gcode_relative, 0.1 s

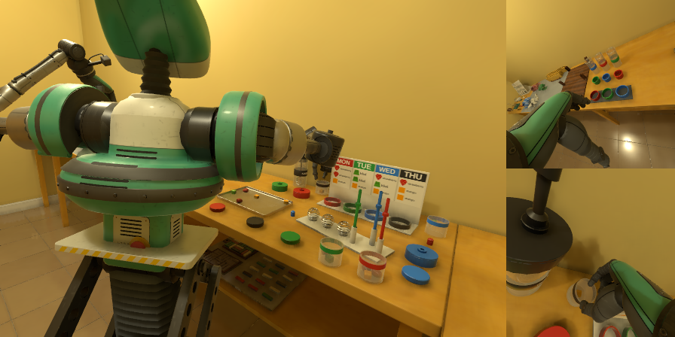R 680 -449 84, 0 0 -100, 60 -80 0, 18, tips 16 24 124, 16 70 125, 7 43 68, -10 41 59, -22 41 53. L 379 382 340, 0 0 -100, -100 0 0, 96, tips 15 12 123, 21 -106 124, 4 -106 125, -13 -107 122, -28 -104 102. Base. Camera -507 -305 408, 96 14 -25, 15 -99 5

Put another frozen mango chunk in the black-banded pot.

T1 G91 G1 X-10.9 Y20.2 Z0.7 A-0.1 B-0.1 C0.8 S19.1
T1 M100 (middle) 0.0 0.6 1.3
